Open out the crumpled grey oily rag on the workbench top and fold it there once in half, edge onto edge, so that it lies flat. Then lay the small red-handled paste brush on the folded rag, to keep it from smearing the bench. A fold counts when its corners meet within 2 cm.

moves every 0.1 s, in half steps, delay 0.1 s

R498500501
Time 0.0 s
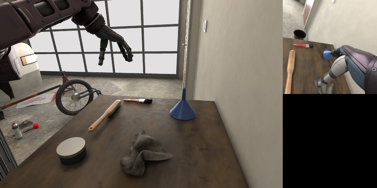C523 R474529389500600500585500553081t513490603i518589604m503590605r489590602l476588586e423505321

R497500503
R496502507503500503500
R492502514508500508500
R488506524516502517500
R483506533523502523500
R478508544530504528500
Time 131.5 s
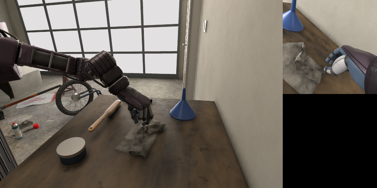C523 R495570357500600500596500473013t512526604i520553605m505552605r491534555l482533550e437541415

hold
hold
hold
R496498499
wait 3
R502510507i500499500
R511522513t501511497i500495498m500495498r500500499l500500499e491522496
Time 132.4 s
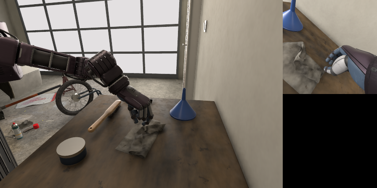C523 R495570356500600499596500472013t512526604i520553605m505552605r491534555l482532550e437541415

R521544524t500502500i500497500m500498500r500499500l500501500e480546489
R528558528501500498500t502514495i499494498m500493497r500500499l500501499e474562481
R526570527t500496501i500501501m500501501r500500501l500500501e471564478
R521570522t501509497i499496498m500496498r500500499l501500499e473558476
R511562513t499494502i501503501m500502501r500500501l501500501e478542482
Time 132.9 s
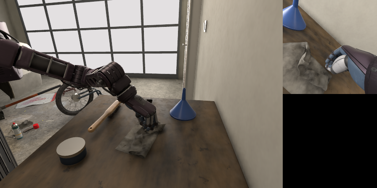C523 R500582362500600500596500472001t513534602i519548604m505548604r491534555l482533550e431554412

R502552507t499494502m500502501
R498538501
R498530501
R498516501
hold
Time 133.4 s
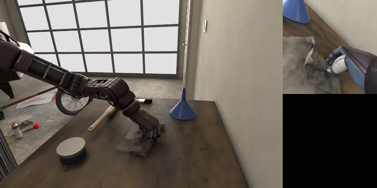C523 R502593363500600500596500472009t512529604i520550605m505550605r491534556l482533550e429558410

hold
hold
hold
R498500499
R498502499t501500500
R498504501
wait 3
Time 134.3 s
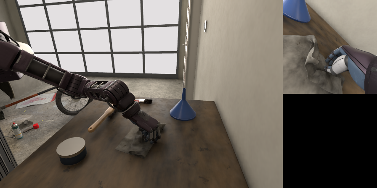C523 R502593363501600500596499472008t513529604i520550605m505550605r491534556l482533550e428558410

R489504503t501485500i499514500m500515500
R473506508501500502500t501469499i499529499m499530499
R460508512t501453496i498544496m499544497
R453508515t501451491i499535495m499531498
R457510514t501464488i500513498m500513500
R471506509t501484492i501498501
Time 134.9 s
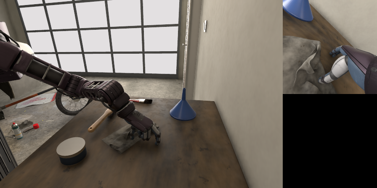C523 R495594365500600501596500472081t514482600i519594602m505594603r491534556l482533550e424561414

R483504504t499506503m501494503
R491506502t498514507i501497502m501492503
R496496501t498513506m501490503
R496480501t499508503m500489503
R498462501t500505502m500489502
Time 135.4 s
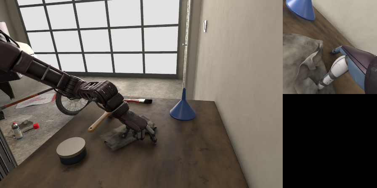C523 R492594365500600500596500472081t513486602i520589604m506593605r491534556l482533550e423561415

R498444501m500496501
R498450501m500502499
R498470501m500504499
hold
hold
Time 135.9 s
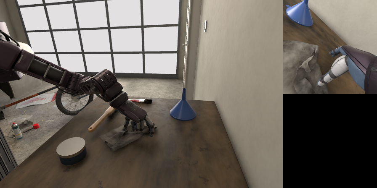C523 R492585366500600501596501472081t513490603i520588605m506589606r491534556l482533550e425558416

hold
R505484495t500511501i500488501m500488500e507500487
R513472491498502499500e516494486
R516472488498514499500t500514501i500490500m500489500e516492488
R515480489501526498500t500511500i500492499m500488500e508498492
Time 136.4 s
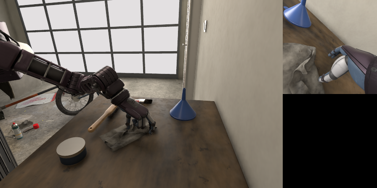C523 R494581364499600500595500470063t513501605i520576606m506578605r491534556l482533550e427557414

R517482490501536498500t499511500i500491500m500488500e505502487
R522482487501540498500t499511500i500489500m500488500e511500482
R527480482500540500500t500511500i500488500m500488500
R530480481500542500500t500510500i500488500m500487500e528466497
R530480481498540499500t500510500i500491500m500492500e532454504
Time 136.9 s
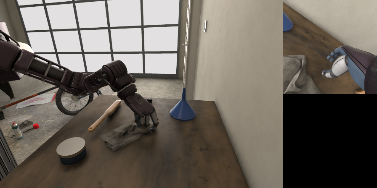C523 R500577360500600500581500441029t513518605i520559606m506559606r491534556l482533550e431555412

R525482484500534500500t500506500i500493500m500494500e528458503
R520486489500526500500t500505500
R513488491500518500500t501504499i500496499m500497499
R505494495498510499500t502516495i499491497m499492497r500500498l500500498
Rt500501500i500500499m500499500r500500499l500499500
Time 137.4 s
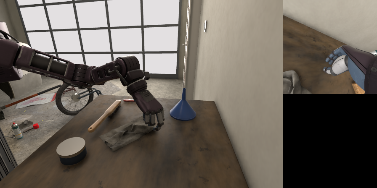C523 R505575357500600500567500426009t513529604i520550605m505551605r491534556l482533550e436548411

Ri500502501
Rm500504501r500500501l500500501
hold
R493498502500498500500t500503499i500499499m500498499
R485498509500492500500t501511497i499495498m500494498r500500498l500500498
R473498518500484500500t500506498i500497499m500498499r500500499l500500499
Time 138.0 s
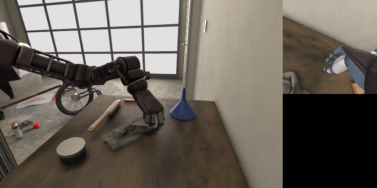C523 R505575357500600500568500426010t513528604i520551605m505551605r491534556l482533550e435548412

R460498527500476500500t501513495i499493498m500496498r500500498l500500498e470532513
R450498533501470498500t502519491i499490496m499493496r500500498l501500498e461548506
R445500535500464500500t503519491i498490496m499492496e459542514
R445502535502462501500t502511495i499493498m500495498r500500498l501501498e465518530
R450504533502462501500t500487505i500504502m501505504r500500502l500500501e477494542
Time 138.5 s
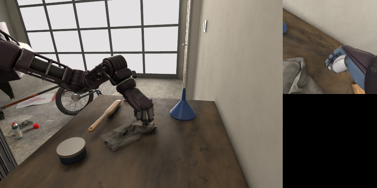C523 R495575364500600500583500444000t513542600i519546604m504545602r492534553l482533547e427556417

R457510530500468500500r500500502e479490540
R462522527500476500500e474502530
R470530521500486500500m500502500r500500502l500500501e469518515
R480536511l500500502e472532497
R490528506e480530489
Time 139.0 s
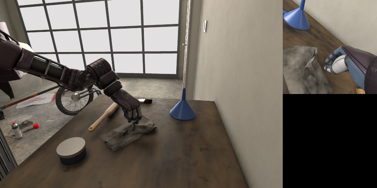C523 R486579370501600500592499462008t513529604i519549605m505550605r492534555l482533549e420558422

R495516503
hold
hold
hold
R496512499501498502500
R492528498501498504500e490522483
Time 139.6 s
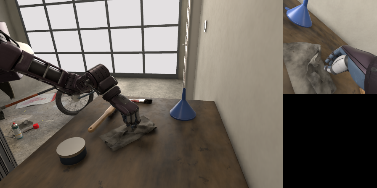C523 R486582371500600500592500462008t513529605i519549605m505550605r492534556l482533550e419560421

R489542495500498506500e482534475
R489546495501500504500e478536472
R493540496501500502500e480530474
R496532499e482524481
R498518499e489514487
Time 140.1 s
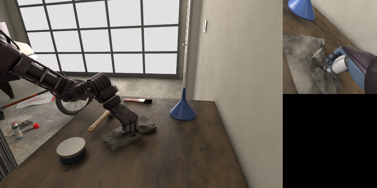C523 R484592370497600501593504463008t513529605i519549605m505550605r492534556l482533550e414568416

R498508501e495506495
hold
Ri501501500
hold
R488504505t500488500i501514500m500513500
R474504512t500474500i500530499m500528500
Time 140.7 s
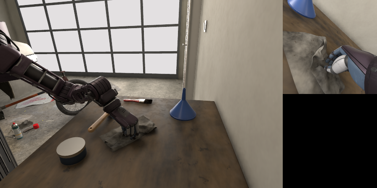C523 R484593369497600502593503463009t513529605i520550605m505550605r492534556l482533550e413568415

R460506519498500499500t500458497i499545496m500542497
R456508519t500460494i498544492m499545493
R461508515t500481497i497531490m499535492
R477504509t500497499i499508497m499522493e491488527
Rt500505502i501491505m500501501e517458546
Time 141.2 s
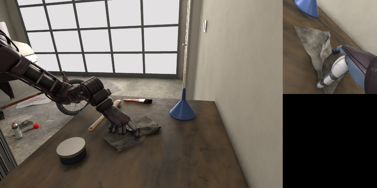C523 R475594373497600501593503463081t513485602i518604597m504608598r492534556l482533550e406570420

Ri502486507m501486506e536432559
R497498503m501482508e541420558
Ri501492503m501487505e543418550
Ri501494502m500490503e545414543
R495504503m500490503e545412532
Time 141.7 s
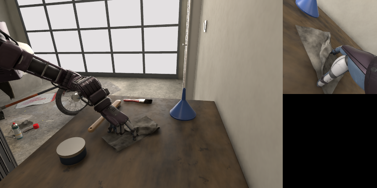C523 R476594373499600501593502463081t513490603i520590604m505596603r492534556l482533550e415552433

R493506504i500497501m500490503e531430523
R491508504m500490503
R493506502m500489503
R495490503i500499500
R498472501m500488502
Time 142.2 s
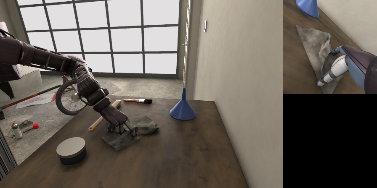C523 R475593373499600500593501463081t513490603i520587605m506592605r492534556l482533550e419543436

R498454501i500502500
R498444499m500502499
R498458501i500502500m500507499
hold
R498494499
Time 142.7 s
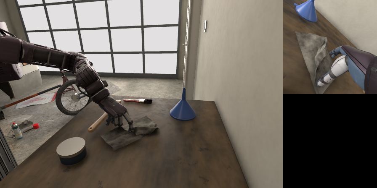C523 R475584374497600501593503463081t513490603i520589604m506587606r492534556l482533550e421538437

hold
hold
R498498499500494500500t500511501i500488501m500489500e509492496
R501494498501486498500e517488492
R503492495501474498500t500514501i500489500m500489500e527484484
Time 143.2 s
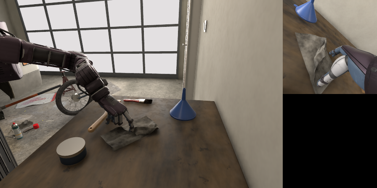C523 R475584373497600501594503465074t513495604i520581606m506583606r492534556l482533550e422537437

R506490493501466498500t500512500i500491499m500489499e533482478
R506490491501460498500t499512500i500490500m500488500e540474473
R508488492501458498500t500512500i500488500m500488500e545464468
R506490491501456498500t500511500i500488500m500488500e548458465
R506492491501458498500t500510500i500488500m500488500e550448459
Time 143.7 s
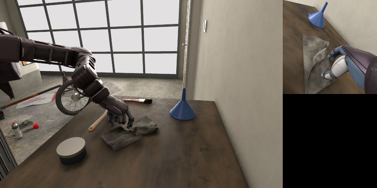C523 R477582371499600500600501497035t513515605i520563606m506564605r492534556l482533550e432530430

R507494489501456498500t500510500i500487500m500487500e553432454
R509494490501456498500t500510500i500494500m500494500e553420448
R506494491501456498500t500504500i500495500m500494500e552412437
R506496493501456498500t500504500e544422435
R506498493500456500500t501510497i499493498m499494498r500500499l500500499
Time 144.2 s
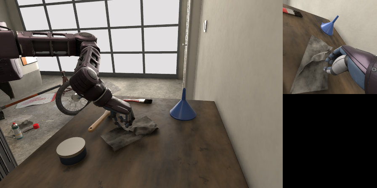C523 R479581369500600501595500532012t513526605i520551606m506551606r492534556l482533550e443513417

R506498491498456499500t500502499i500499499m500499499r500500499l501500500e530446433
R504502491498456499500i500501500m500501500r500501500e523456434
R506500493500456500500t499497501r500500501e521462435
R504504493500456500500e516474440
R506500493500458500500e513474441
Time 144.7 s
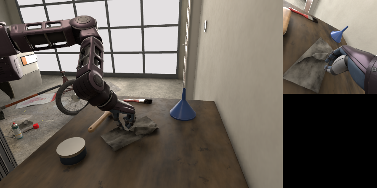C523 R481581367500600500579500561009t513529604i520550605m505550605r492534556l483533550e449503403

R506504493500458500500e512480439
R506504493500458500500e510480438
R504506493500458500500e508488444
R504506493500462500500e507496450
R503504495500470500500e504498462
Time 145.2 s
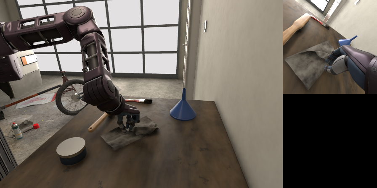C523 R483583365500600500553500585009t512529604i520550605m505550605r492534556l483533550e451499390

R503502497500480500500
R501500498500490500500
hold
hold
R498512501501500498500e501496482
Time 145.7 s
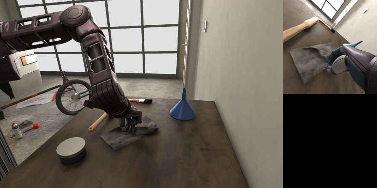C523 R484583364500600500543500590009t512529604i520550605m505550605r492534556l483533550e451499387

R498526501503500497500e500496467
R498538501e501502455
R498540501505498497500e500510459
R500532508e500512475
R504520516e502514494
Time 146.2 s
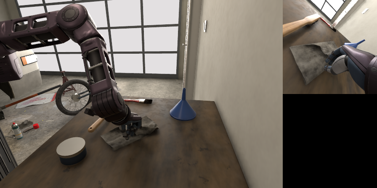C523 R484591364501600503542497591009t512529604i520550605m505550605r492534556l483533550e451500379

R505512520
R505508520
R503506513
hold
hold
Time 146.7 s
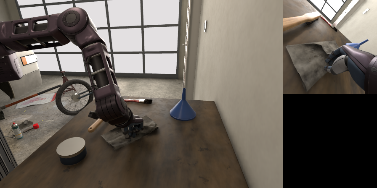C523 R485593368502600503542496591009t512528604i520550605m505550605r492534556l483533550e452502380

R501502504t501494500i500506500m500506500
R506504518t501479500i500518500m500518500
R512504532t501463498i500529500m500529500
R516506541t501453493i500530500m500533500
R517508539t502457489
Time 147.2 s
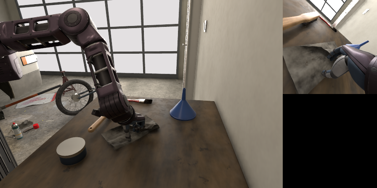C523 R487593373502600503541497591068t513498604i520578606m505578606r492534556l483533550e452502384

R513506530t502473489i500511498
R507504520t501495498i500505499m500507500
Rt499512506m500504500
R498500506t498515507
R498486501m500502500
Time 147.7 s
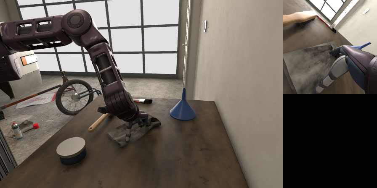C523 R489594377502600504542496591081t513483600i520589604m505591605r492534556l483533550e452502386

R498468501t499508503
R499450502m500499500
R497444503t500502501m500498500
R498458501m500498500
Rt500499500
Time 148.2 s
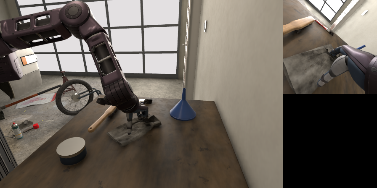C523 R489584377502600503542496591081t513490604i520590604m505591605r492534556l483533550e450495388

Rm500499500
hold
R498498501
hold
Rt500504501i500494501m500495500
R504498501t500512501i500484501m500488500
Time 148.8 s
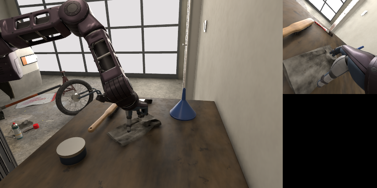C523 R489584377502600503542496591081t513490603i520588604m505589605r492534556l483533550e450495388

R510500501500498500500i500485501m500488500
R514500502500496500500t500513500i500488500m500488500
R516500502500494500500t500512500i500488500m500488500
R516500502500494500500t500513500i500488500m500488500
R516500502t500513500i500488500m500488500
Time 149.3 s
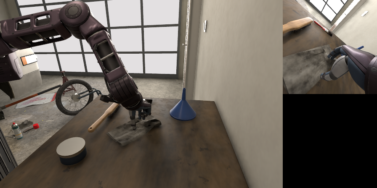C523 R493584377501600503539496592044t513510605i520565605m505569605r492534556l483533550e451497387

R516500502501496498500t500511500i500488500m500488500
R516500502501494498500t500510500i500488500m500488500
R516500502t500510500i500494500m500488500
R516498502500496500500t500509500i500495500m500495500
Rt500504500m500495500
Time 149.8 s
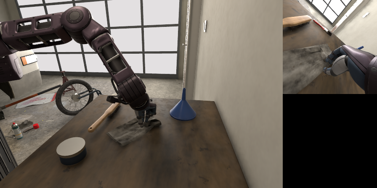C523 R498584378501600504535496593013t513526605i520551606m505552605r492534556l483533550e451501386

Ri500499500m500499500
Rt501508497i499495498m500494498r500500499l500500499
Rt500502500i500499500m500499500l499500500
Rt500508498i499496499m500496499r500500499l500500499
R498506501t501513495i499494498m499494497r500500497l500500498
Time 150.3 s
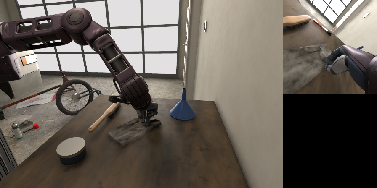C523 R498584378501600504535496594004t513531604i520548605m505548605r492534555l482533550e451501386

R500520500501498498500t500498501i500502501m500502501r500500501l501500500
R500532500502498499500i501504501r500500501l500500501
R499536502
R500534506502500499500m500501500
R501526511e500520492
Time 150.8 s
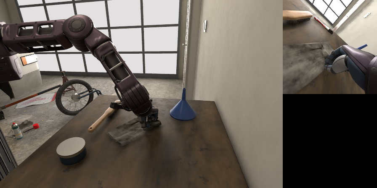C523 R499592378502600505534494594007t513530605i520549605m505549605r492534555l482533550e452507385

R501516513
hold
hold
hold
R499504504t500495500i500504500m500505500
R504506517t500481499i500516500m500517500
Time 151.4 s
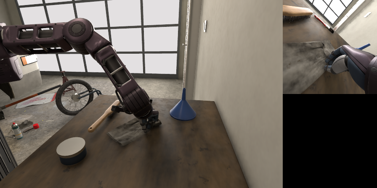C523 R499593380502600505534494594008t513529605i520550605m505550605r492534555l482533550e452508384

R508506533t500466498i500527500m500528500
R512506542t501452494i500535499m500534500
R513508545t501454490m500525499
R510508534t502465487m500515499
R505504520t501483490
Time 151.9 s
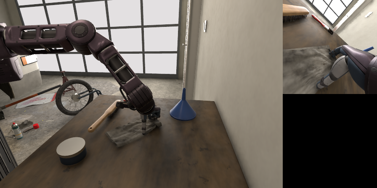C523 R502594388502600505534495594081t514478599i521589604m505588605r492534555l482533550e452510389

R499504510t500496497
R498502506t499512506
R497486503t499517509m500501501
R498470501t499514507
R498452501t500509504m500500501
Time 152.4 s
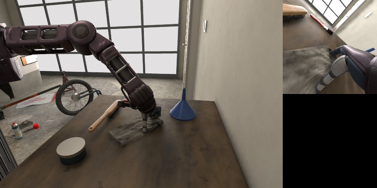C523 R503592389502600505534494594081t513486602i520589604m505591605r492534555l482533550e452508390

R498444501m500499500
R498456501
R498476501
hold
hold
